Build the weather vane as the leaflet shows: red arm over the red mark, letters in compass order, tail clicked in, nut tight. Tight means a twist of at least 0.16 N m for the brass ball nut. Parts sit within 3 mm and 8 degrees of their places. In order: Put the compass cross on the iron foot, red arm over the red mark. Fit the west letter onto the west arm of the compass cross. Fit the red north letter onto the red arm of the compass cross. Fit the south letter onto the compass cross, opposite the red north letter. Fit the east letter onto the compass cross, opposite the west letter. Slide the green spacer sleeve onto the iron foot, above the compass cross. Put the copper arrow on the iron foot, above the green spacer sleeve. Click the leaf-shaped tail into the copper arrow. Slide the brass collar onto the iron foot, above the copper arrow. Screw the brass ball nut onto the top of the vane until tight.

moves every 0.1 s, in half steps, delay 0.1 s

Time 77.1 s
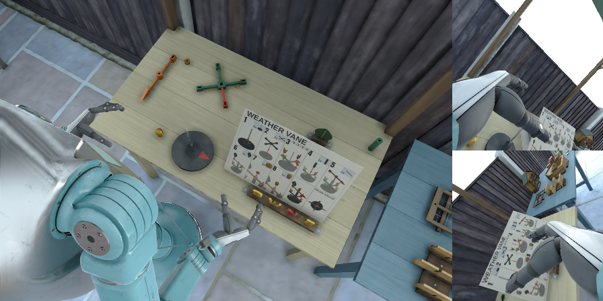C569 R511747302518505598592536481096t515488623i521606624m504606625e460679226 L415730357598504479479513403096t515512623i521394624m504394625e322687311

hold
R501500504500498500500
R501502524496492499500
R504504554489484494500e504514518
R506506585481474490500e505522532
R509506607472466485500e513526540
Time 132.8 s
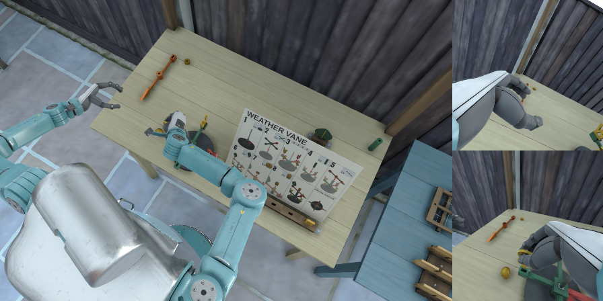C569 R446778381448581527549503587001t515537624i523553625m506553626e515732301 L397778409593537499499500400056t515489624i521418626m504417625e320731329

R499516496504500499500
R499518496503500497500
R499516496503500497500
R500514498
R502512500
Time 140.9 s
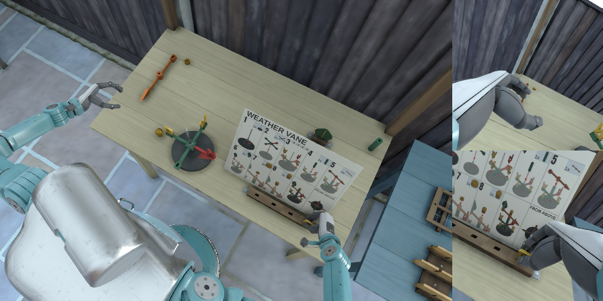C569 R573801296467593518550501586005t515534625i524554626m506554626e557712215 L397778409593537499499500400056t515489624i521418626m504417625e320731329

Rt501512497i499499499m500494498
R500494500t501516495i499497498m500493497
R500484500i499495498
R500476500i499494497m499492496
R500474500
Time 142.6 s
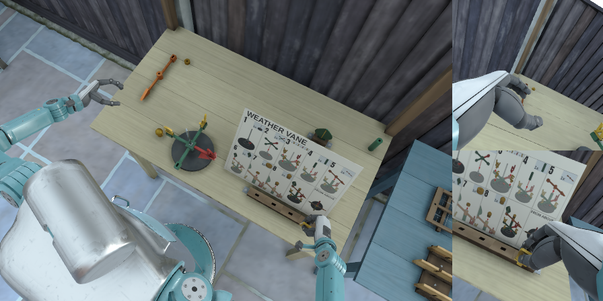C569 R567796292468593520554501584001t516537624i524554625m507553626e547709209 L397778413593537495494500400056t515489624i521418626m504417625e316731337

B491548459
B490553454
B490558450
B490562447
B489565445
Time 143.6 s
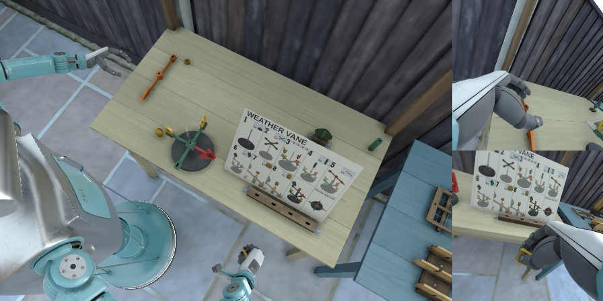C569 R512796269477593530582501558001t516537624i524554625m507553626e462709200 L399778445584537461457500410056t515489624i521418626m504417625e296731405

B489564445
B489560449
Ri499495498m499491495 B490556453
L502500500 B491551457
B492545461
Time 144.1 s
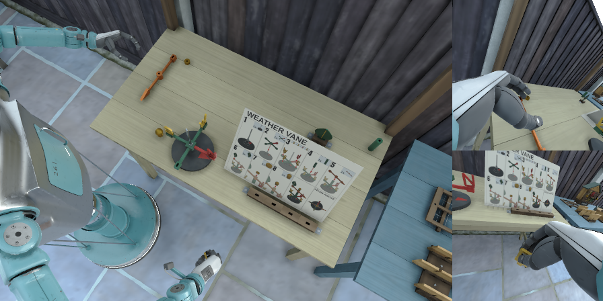C569 R480796267484593534592501540001t516537624i524554625m507553625e417709209 L405778462574537444440500420056t515489624i521418626m504417625e296731443

B493538467
B494531473
B495523479
B497516486
B498508493
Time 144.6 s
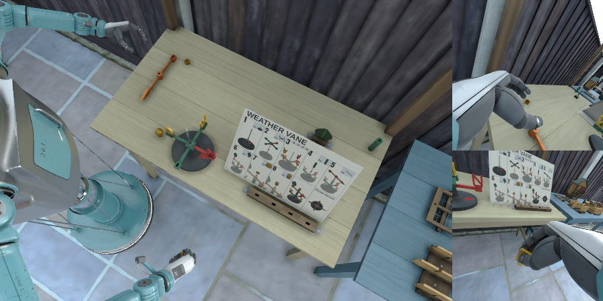C569 R462796268488593536596501529001t516537624i524554625m507552625e393709218 L410778470567537436431500428056t515489624i521418626m504417625e300731464

hold
hold
hold
hold
R500494502 L502500500
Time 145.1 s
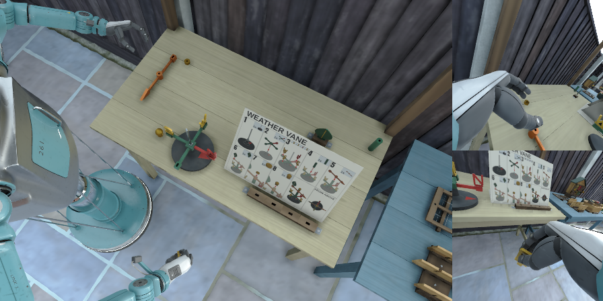C569 R460796267489593536596501527001t516537624i524554625m507552625e390709219 L411778471566537435430500429056t515489624i521418626m504417625e300731466

R499474506500502500500 L510500490
R500450518 L524500477500502500500
R499436545498504502500 L536500468500506500500
R499434574498506502500 L546500459500508500500
R500444594498510502500 L553500454502508500500
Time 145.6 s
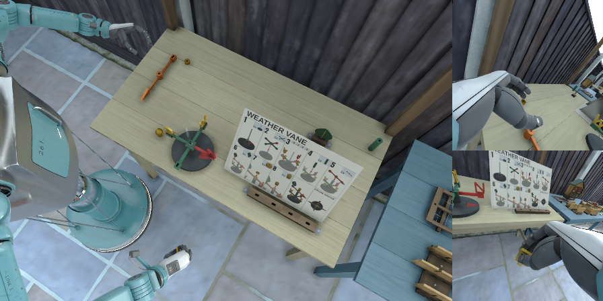C569 R460787272488593536596502526001t516537624i524554625m507552625e388706217 L415778467565537434429500430056t515489624i521418626m504417625e303732467

R500458602498514502500 L557500449502510500500
R498468607500518502500 L556498447500512500500
R496476607500520502500 L557500449500514500500
R495480610500524502500 L557500449500514500500
R495482610502528502500 L557500449500516500500
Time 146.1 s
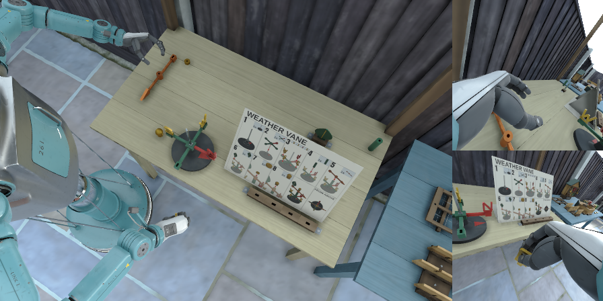C569 R459776299491593536599504514001t516537624i524554625m507552625e397709222 L430778453558537428422501437056t515489624i521418626m504417625e317735468

R493486610502534502500e574538570 L557500449500516500500
R491490608502538502500e578538588 L557498449500518500500
R490494604502538500500 L557498449500520502500
R490500598502538500500 L557498451500520502500
R489508592500540502500 L555500451500520502500
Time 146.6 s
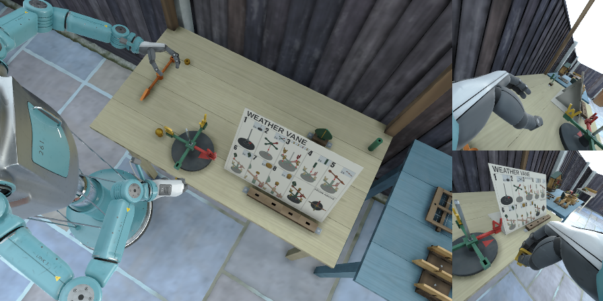C569 R457773327502592538599505484001t516537624i524554625m507552625e415720242 L444778440546537419413501451056t515489624i521418626m504417625e335736468

R490516586500538502500 L553500454500520500500
R490526566502534502500e525536595 L543500462500516500500
R493532542502526500500 L531500471500512500500
R496524519500514500500 L517498484
R497510507500506500500 L507498494502502500500
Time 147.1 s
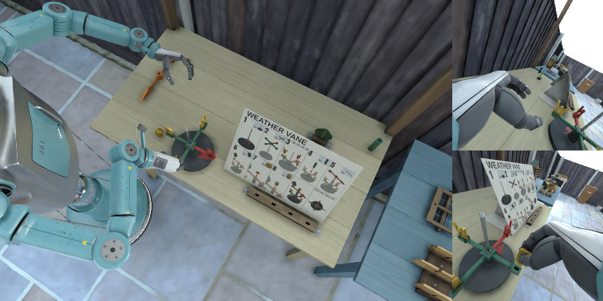C569 R455778347513592537589506454001t516537624i524554625m507552625e424730267 L456778429532537413406500465056t515489624i521418626m504417625e351736463

hold
hold
hold
R500508500496496499500
R500514500491492496500
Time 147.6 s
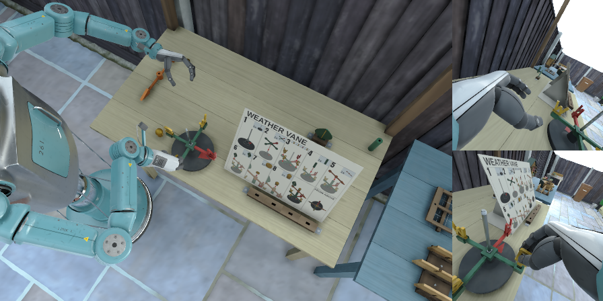C569 R455779348514592537587506452001t516537624i524554625m507552625e424731269 L457778428532538413406501466056t515489624i521418626m504417625e352736462

R498518502490490494500
R498518502490490494500
R500514500
R500510500
R500506500
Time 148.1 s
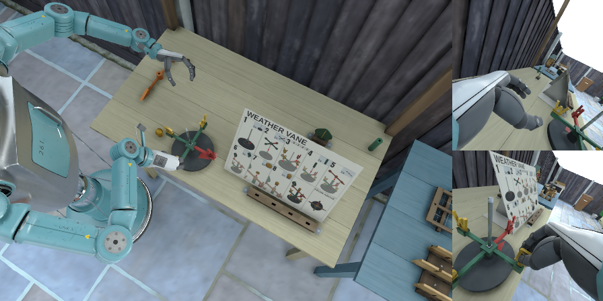C569 R455783348515594531591499458001t516537624i524554625m507552625e424732271 L457778428532538413406500466056t515489624i521418626m504417625e352736462

R498504500
R498504500
R500506500t501512496i499495499m498490495
hold
hold
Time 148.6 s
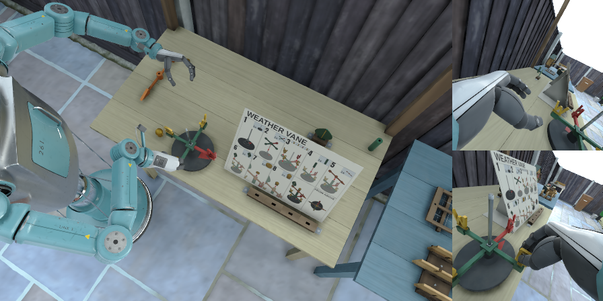C569 R455785348515594531591499458001t516537624i524554625m507552625e423733271 L457778428532538413406500466056t515489624i521418626m504417625e352736462

hold
R500508500501494494500t500510497i499496498m500494497
R498516500502490489500t500503499i500499499m500498499
R498514498t500499500i500501500m500501500
Rt500499500i500501500m500501500
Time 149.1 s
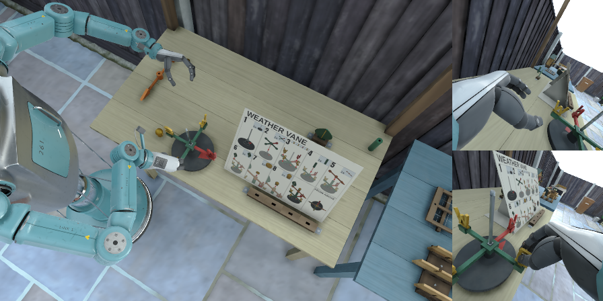C569 R455787348517593532592496461002t516536624i525555625m506552625e423734270 L457778428532538413406500466056t515489624i521418626m504417625e352736462

Rt500499500i500502501m500502500
Rt500498500i500503500m500502500
Rt500494500i500507500m500507500
R500496498t499489500i500511500m500513500
R496480491t499485500i499515500m500518500
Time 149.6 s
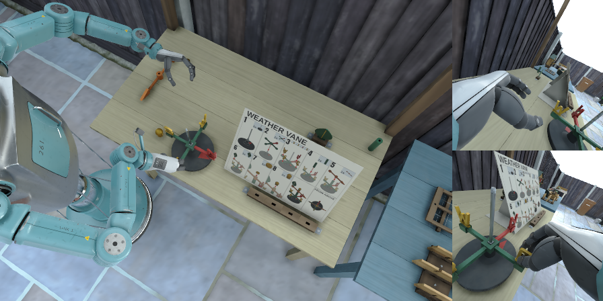C569 R455787348518593533592496462010t516533625i525559626m506556625e422734269 L457778428532538413406500466056t515489624i521418626m504417625e352736462

R492462483t499483500i499517500m500519500e506478480
R491450477t500483500i499517500m500518500e507470476
R493444475t500489500
R504428471502502498500t500495500
R515412464502504498500
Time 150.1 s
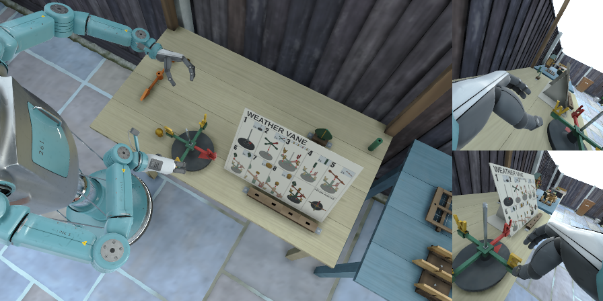C569 R453777343518593533592496462057t515510625i524582626m506582625e423729264 L457778428532538413406501466056t515489624i521418626m504417625e352736462

R526404460505508497500e504450462
R534404458507510494500e502448461
R543408454509512494500e495452458
R550414448509510494500e486460456
R557424441509510494500e481462451
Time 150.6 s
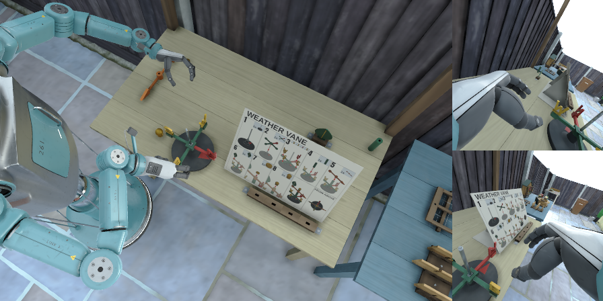C569 R461753333524590536589494455060t515509625i523584626m506584625e424717254 L457778428532538413406500466056t515489624i521418626m504417625e352736462

R560436436509510492500e477466450
R556454437507508494500
R548470447505506495500
R528486467
R510498490502500498500
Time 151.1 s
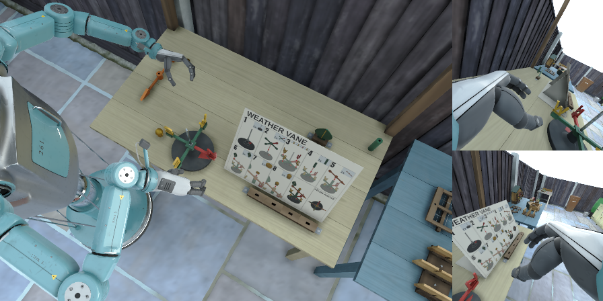C569 R475738318532586540585493448060t515509625i523584626m506584625e418710242 L457778428532538413406501466056t515489624i521418626m504417625e352735462

hold
hold
hold
B501498501
R500500500 B503494504
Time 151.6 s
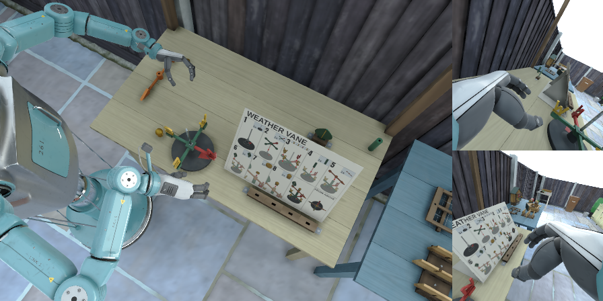C569 R477738316533585541585493448060t515509625i523584626m506584625e417710241 L457778428532538413406500466056t515489624i521418626m504417625e352736462

B507488509
B511482515
L502502498 B515477520
B518471524
B522466527
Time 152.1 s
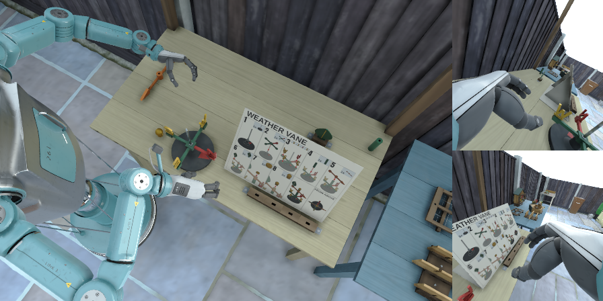C569 R485738317530585542588492452060t515509625i523584626m506584625e428710239 L460778427536538415408501461056t515489624i521418626m504417625e354736457

B525461531
B528457535
B530453539
R500500500 B533449542
B535446544
